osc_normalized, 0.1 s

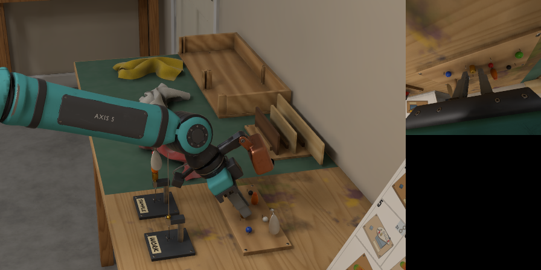R 663 283 36, 55 10 -83, -17 98 0, 23. Camera 643 -936 826, -5 89 -45, 100 6 1

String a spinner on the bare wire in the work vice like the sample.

[0.000, 0.000, 0.000, 0.000, 0.000, 0.000, 0.86]
